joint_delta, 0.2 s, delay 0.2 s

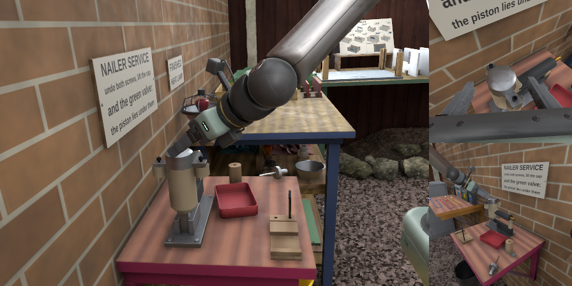R joints 28 12 46 123 -92 41 -66, 579 2 223, 72 -39 -58, -48 -88 0, 85. Torso joints 383. Camera 429 643 441, 15 -94 -32, -99 -13 -6

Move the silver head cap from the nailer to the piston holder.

R498515494497480502512500
